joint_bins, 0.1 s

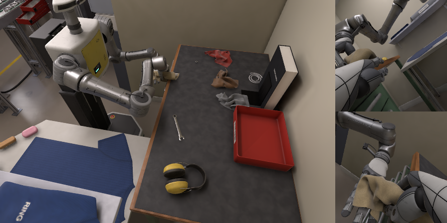R joints 72 22 -79 112 62 -55 16, 468 170 895, 3 -5 -100, 0 100 -5, 0, tips 18 48 131, 25 60 134, 7 59 134, -11 58 131. L joints -12 24 6 123 97 -77 -66, 394 190 798, 15 -62 -77, -18 75 -64, 39, tips 30 -105 101, 29 -155 105, 5 -166 110, -19 -157 105. Torso joints 717. Base. Camera 727 -835 1820, -14 61 -78, 98 21 -1

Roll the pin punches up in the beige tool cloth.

132 126 127 126 133 123 128 0 128 128 128 128 128 128 128 128 128 128 128 128 128 128 128 128 128 128 128 97 128 128 128 128 128 128 128 128 128 128 128 128 128 128 128 128
